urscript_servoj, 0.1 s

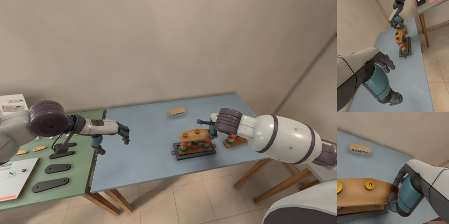R joints 21 66 -29 134 23 -89 84, 500 -366 941, 0 0 -100, 83 -56 0, 9, tips 25 38 133, 27 79 135, 9 56 78. L joints 86 63 -86 128 81 -49 -6, 499 118 1029, 0 0 -100, -34 94 0, 79, tips 22 -8 153, 34 -107 155, 9 -108 155. Torso joints 545. Camera 138 -23 1527, 69 -19 -70, -27 -96 0
servoj([0.3715, 1.1557, -0.5057, 2.3337, 0.4067, -1.5569, 1.4635]) # right
rq_move(236) # right
set_thumb([0.025, 0.038, 0.133]) # right
set_index([0.027, 0.079, 0.135]) # right
set_middle([0.009, 0.056, 0.078]) # right
servoj([1.4945, 1.0952, -1.5002, 2.2337, 1.4167, -0.8600, -0.1036]) # left
rq_move(86) # left
set_thumb([0.022, -0.008, 0.153]) # left
set_index([0.034, -0.107, 0.155]) # left
set_middle([0.009, -0.108, 0.155]) # left
set_torso([0.545])

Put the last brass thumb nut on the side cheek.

servoj([0.3631, 1.1901, -0.4979, 2.3371, 0.4325, -1.4892, 1.4161]) # right
rq_move(235) # right
set_thumb([0.025, 0.037, 0.133]) # right
set_index([0.026, 0.079, 0.135]) # right
set_middle([0.009, 0.056, 0.079]) # right
servoj([1.4948, 1.0958, -1.5000, 2.2352, 1.4159, -0.8601, -0.1024]) # left
set_index([0.034, -0.108, 0.155]) # left
